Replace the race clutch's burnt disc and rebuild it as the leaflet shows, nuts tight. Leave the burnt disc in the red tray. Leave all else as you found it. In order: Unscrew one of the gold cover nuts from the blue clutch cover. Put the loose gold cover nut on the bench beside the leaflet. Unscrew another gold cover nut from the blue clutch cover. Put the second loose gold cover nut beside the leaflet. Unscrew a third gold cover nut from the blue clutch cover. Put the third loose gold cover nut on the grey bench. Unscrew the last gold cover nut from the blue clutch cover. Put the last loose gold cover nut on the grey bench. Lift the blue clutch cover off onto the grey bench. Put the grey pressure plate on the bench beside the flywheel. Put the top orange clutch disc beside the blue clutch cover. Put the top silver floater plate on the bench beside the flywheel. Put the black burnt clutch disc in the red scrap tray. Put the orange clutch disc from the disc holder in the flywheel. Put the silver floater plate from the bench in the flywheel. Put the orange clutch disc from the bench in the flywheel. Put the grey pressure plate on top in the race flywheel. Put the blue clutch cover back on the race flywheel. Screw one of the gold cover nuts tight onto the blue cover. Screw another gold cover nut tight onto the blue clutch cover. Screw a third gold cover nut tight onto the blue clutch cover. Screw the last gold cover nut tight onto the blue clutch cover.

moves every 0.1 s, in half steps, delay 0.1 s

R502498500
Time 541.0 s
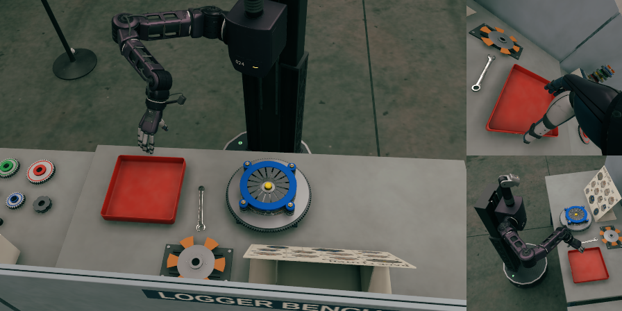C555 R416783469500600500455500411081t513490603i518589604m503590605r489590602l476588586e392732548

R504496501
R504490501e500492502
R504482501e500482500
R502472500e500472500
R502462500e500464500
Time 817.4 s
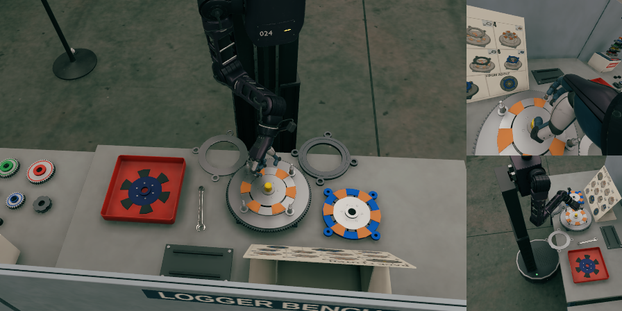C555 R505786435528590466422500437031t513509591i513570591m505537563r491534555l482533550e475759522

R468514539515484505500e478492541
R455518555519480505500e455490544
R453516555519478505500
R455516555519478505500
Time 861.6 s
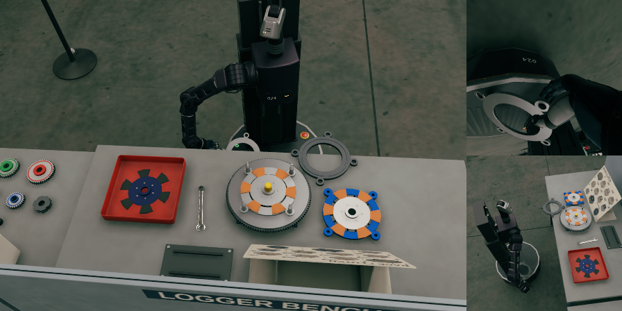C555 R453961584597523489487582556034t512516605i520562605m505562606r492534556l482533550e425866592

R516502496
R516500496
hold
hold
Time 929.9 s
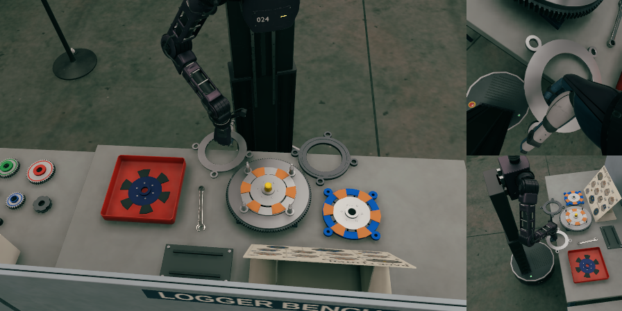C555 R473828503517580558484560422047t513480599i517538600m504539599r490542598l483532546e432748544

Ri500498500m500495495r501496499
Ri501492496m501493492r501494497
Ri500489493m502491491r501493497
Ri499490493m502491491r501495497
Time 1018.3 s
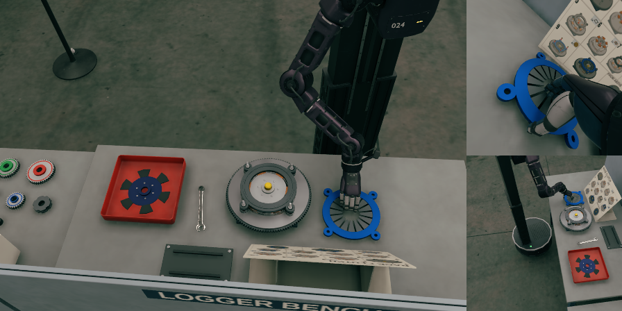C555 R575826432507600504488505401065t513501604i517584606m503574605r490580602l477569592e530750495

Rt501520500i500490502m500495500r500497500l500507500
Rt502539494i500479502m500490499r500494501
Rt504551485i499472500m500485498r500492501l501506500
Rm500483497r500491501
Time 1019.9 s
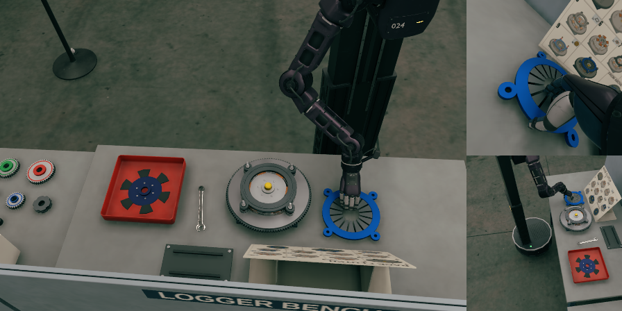C555 R575826432507600505488506401056t514507605i516578606m504573605r490579602l477574592e530750495

R504482499
R502482499
R500482500
R501476502
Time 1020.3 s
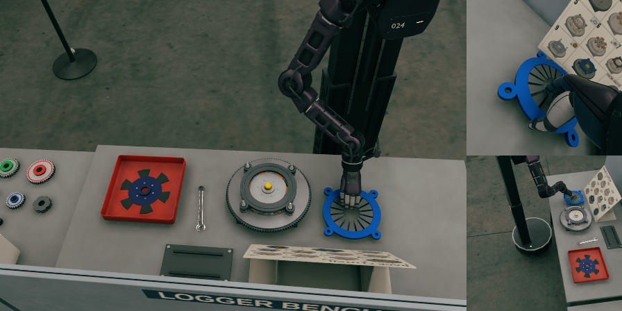C555 R575824432508600506488506401056t513507605i516578606m504573605r490579602l477574592e529750495

R503474501
R503472501496500501500
R502472499
R502470499
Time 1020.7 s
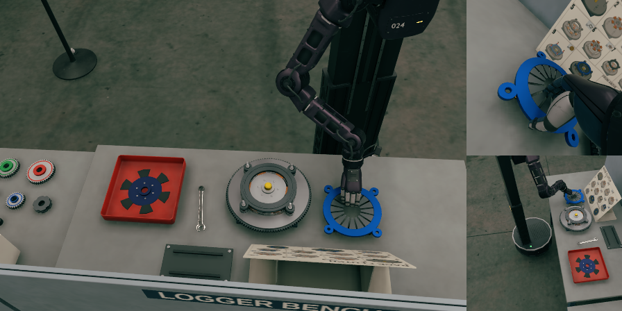C555 R575820432508600505488506401056t513507605i516578606m504573605r490579602l477574592e527749495

R503478501
hold
R501494502
hold
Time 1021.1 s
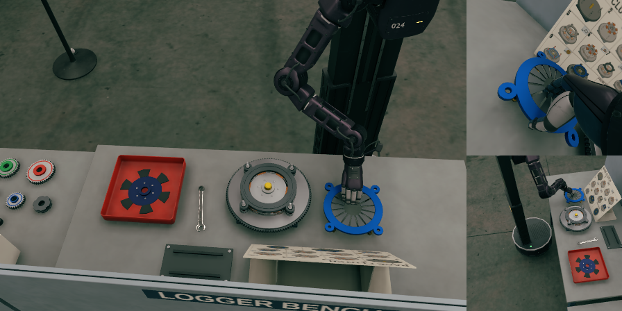C555 R575816432508600505488506401056t513507605i516578606m504573605r490579602l477574592e526748495

hold
R493470503496498501500e477486496
R483444506
R477424507
R476426509496500501500t501548484i502475499m500484497
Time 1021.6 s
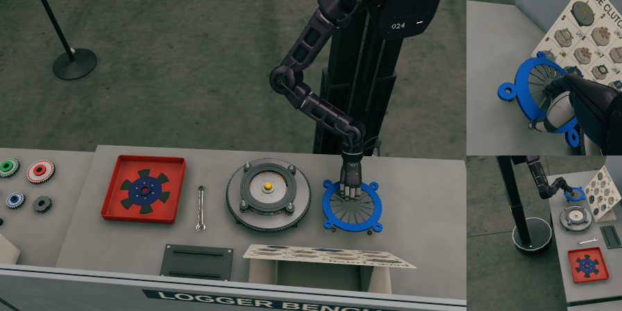C555 R573810433507600505489505401056t513507605i516578606m504573605r490579602l477574592e522746495

R473430508
R467438510496498501500
R452454514
R434472518
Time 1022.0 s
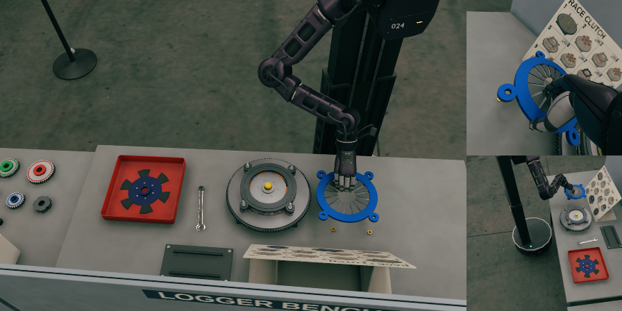C555 R567798434507600504489504401056t512507605i517578606m503573605r491579602l477574592e514739496

R420486521
R415492524e442426517
R416496525
R415496524r498491500
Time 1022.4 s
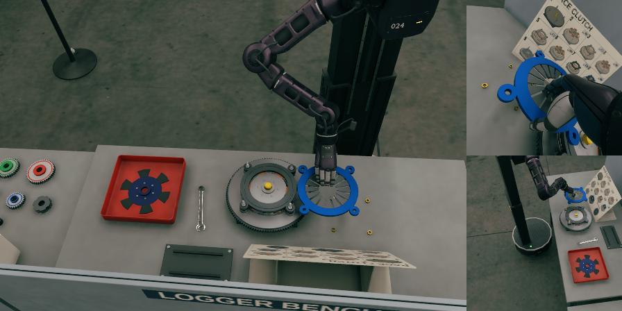C555 R551796439507600504489504401056t511507605i517578606m503573605r491580602l477574592e503727499

R415496524
R415496524
R415496524t504547483r498490500
R414496522
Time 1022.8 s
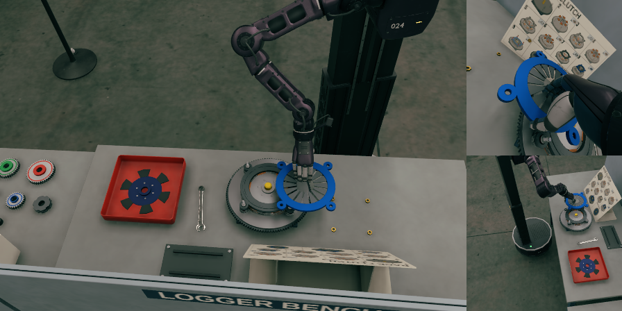C555 R535796443507600504489504401056t511507605i517578606m503573605r490580602l477574592e495713502

R414496522
R415496524
R415496524
R422496521
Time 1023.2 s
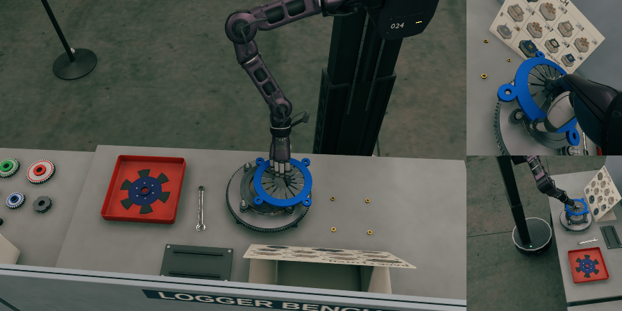C555 R516796448507600503490504401056t512507604i517578606m503573605r490579602l477574592e490696501

R447496513
hold
Rt505548484r497490500
hold
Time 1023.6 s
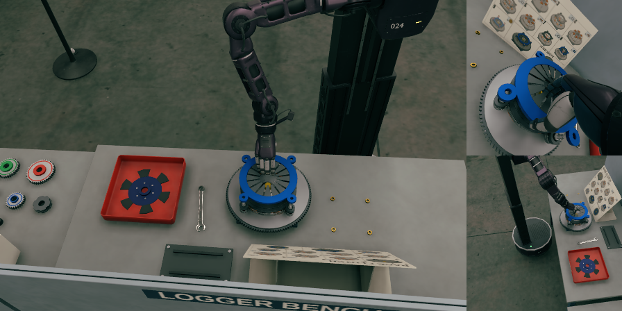C555 R508796450507600504490504401056t512507604i517578606m503573605r490579602l477574592e490692498

hold
hold
hold
R504498499
R506498498
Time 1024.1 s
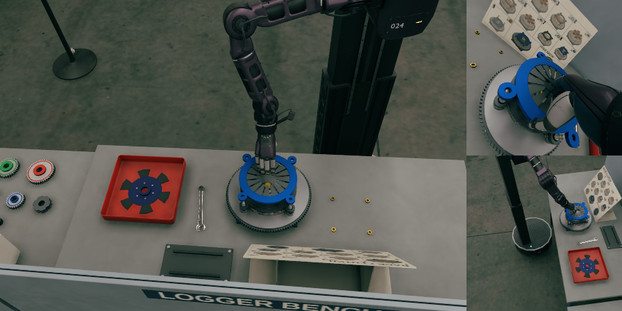C555 R508796450507600504489504401056t514506605i517578606m503572605r489579602l477574592e490692498

hold
Rt501548483
hold
hold
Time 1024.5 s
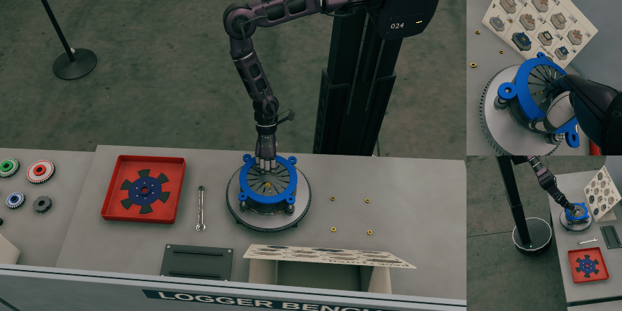C555 R509796450507600504489504401056t514506605i517578606m503572605r489579602l477574592e490692499

R504504499
R502510499
R502514499497500499500
R504512499
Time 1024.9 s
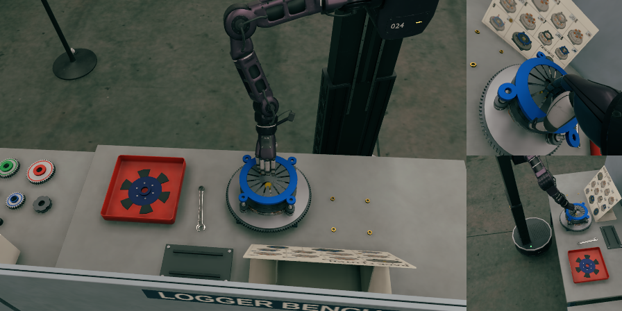C555 R509797450507600504489505401056t513506605i517578606m503572605r489579602l477574592e490695501

R503508497
hold
hold
hold
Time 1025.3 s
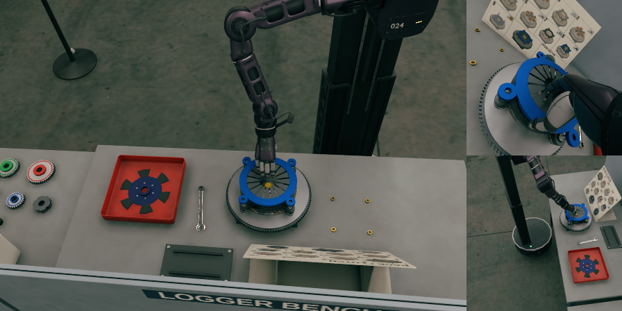C555 R508799450508600504489505401056t513506605i517578606m503572605r489579602l477574592e490697502

hold
R506498500498502501500
R506500500
R506502498
R504502499
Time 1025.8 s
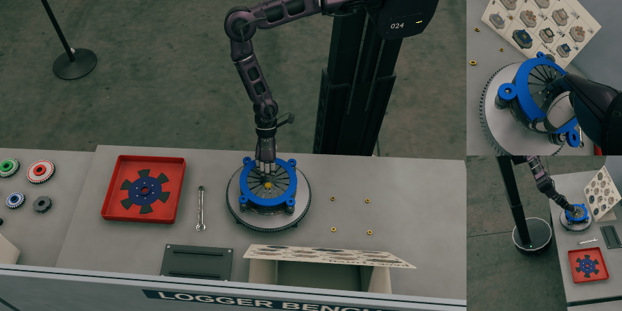C555 R509800450508600504489505401056t513506605i517578606m503572605r489579602l477574592e490698502

hold
R502500499
R501502497
R504502499
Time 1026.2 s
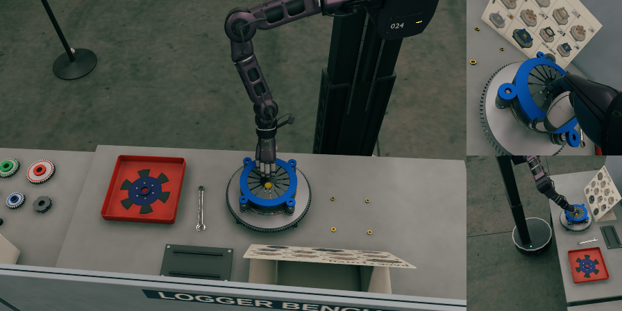C555 R509800450508600504489505401056t513506605i517578606m503572605r489579602l477574592e491699503

R504502499
Rt501548483i502475499
R504498499
hold
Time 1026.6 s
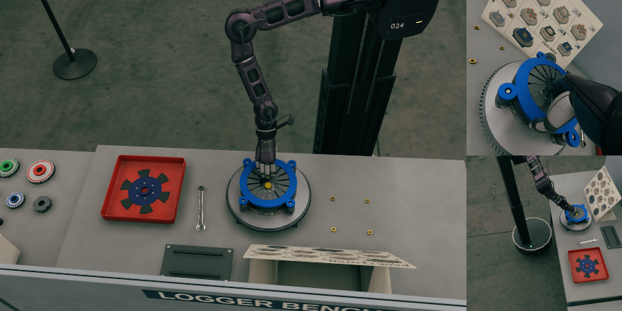C555 R509802450508600504489505401056t513506605i517578606m503572605r489579602l477574592e491700503

hold
R504500499
R504504499
R504506499
R504506499
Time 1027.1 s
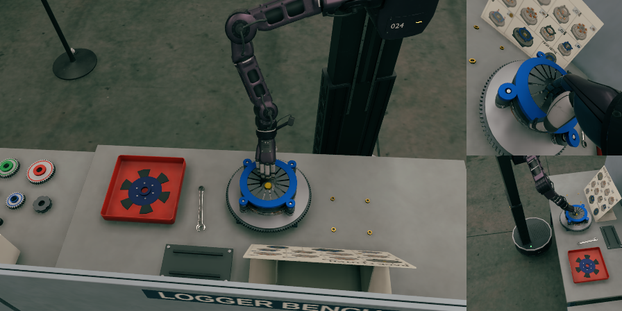C555 R509802450508600504488505401056t513506605i517578606m503572605r489579602l477574592e491701504

R504508499
R504508499
R504506499
R504502499
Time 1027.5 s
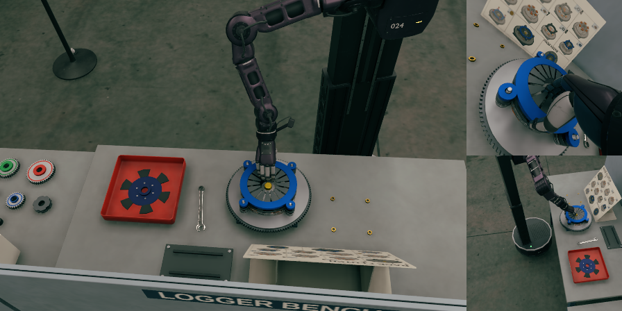C555 R509804450508600504488505401056t513506605i517578606m503572605r489579602l477574592e491704505

R504502500
R503500501
hold
Rm501484496l499499500
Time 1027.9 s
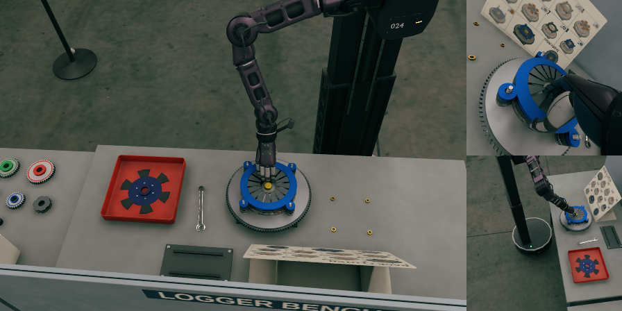C555 R509806450508600504488505401056t513506605i517578606m503572605r489579602l477574592e492705505

hold
hold
R504502499500500500500t499526496i501488501m500492499r499495500
Rt499500500i500500501m499500500r500500501l501500500
Rt500498500i500502500m500502500r500502500l500503500
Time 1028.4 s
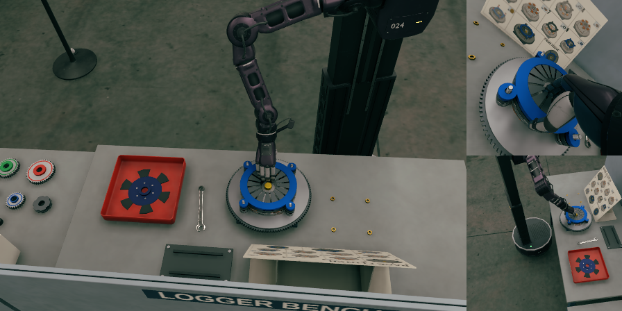C555 R509806450508600504488505401057t513506605i516578606m503572605r490579602l476574591e492705505

Rt500496499i501504500m500504500r500504500l501503499
Rt501488499i501507499m500510500r500510500l500507498
Rt500487499i502509498m500512500l500508497
Rt500494500i502508498m500509500r500505500l500508497
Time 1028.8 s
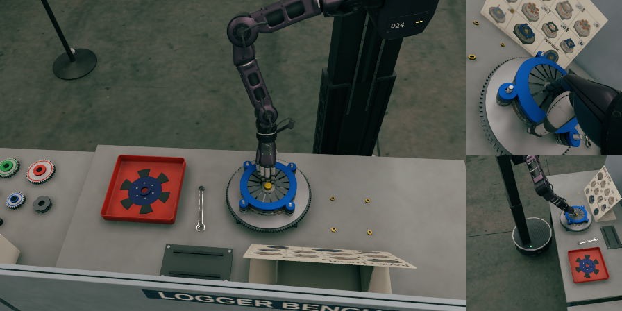C555 R509806450508600504488505401075t513495604i517587605m503578606r490588602l477581589e492705505

Rt500502500i501504499m501508499r500497500l500505498
Rt500505501i500501500m501508499r500494500l500499501
Ri500498501m501509499r500493500
Ri500495502l500497502
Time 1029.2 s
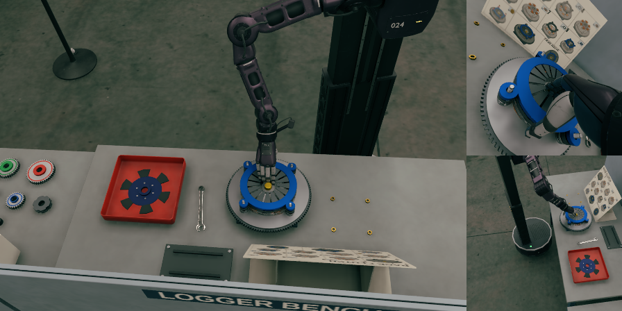C555 R509806451508600504488505401076t513496604i518590604m503579606r490585602l477584588e492706505

Rt500501500i500493501m501510498
Rt500501500m501511499
Ri500494500m500510498
R500498496i500494500m500511498r500498500
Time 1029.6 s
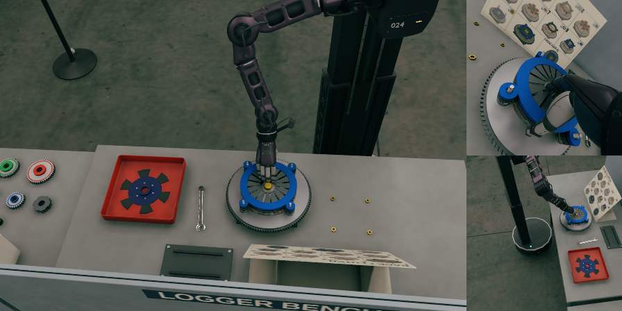C555 R509806451508600503488504401072t513498605i518584605m504581605r490582602l477581590e492706505

R500496496i500494500
R500490496
R503482497i501495501m499511499
R501468497m499511499r499498500
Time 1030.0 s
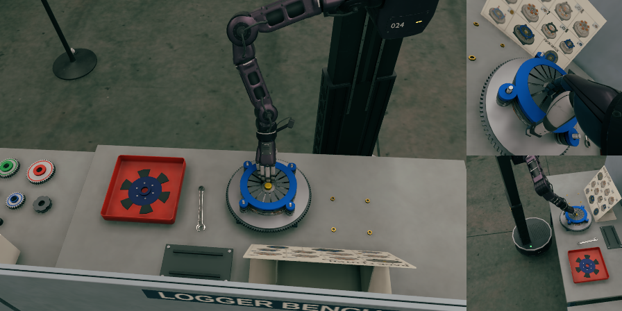C555 R509805450508600504488505401072t513498605i517581604m504583605r490581602l477580590e492705505

R501454497
R500444500i501499501m500501500r499500500
R504438499i500502500m500491501r500501500e501410429
R506448500i500503500m500489501e506422430
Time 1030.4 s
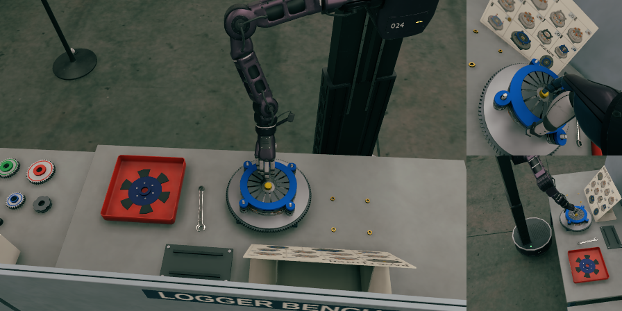C555 R508796450508600504488505401074t513498605i518578606m503591604r489580602l477580590e490695501

Re506456459
hold
hold
R501498502m500499500
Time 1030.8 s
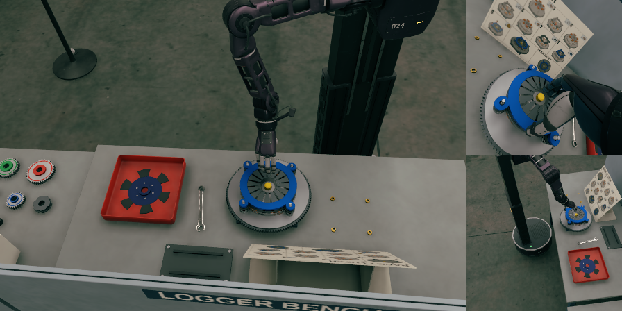C555 R509791450508600504488505401071t513498605i518580606m503581605r489581602l477580590e491685491

hold
hold
R504500499
hold
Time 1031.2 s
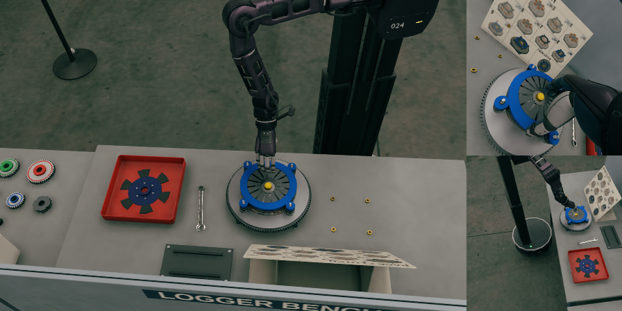C555 R509791450508600504488505401070t513498605i518580606m503581605r489581602l477580590e491684491

Rm500499500
Rt500498500i498503500m500490499r500494500l499500500
Rt500495499i497506499m500467485r501472493l501484503
Rt500493499i496507498m501461469r502456474l505460494
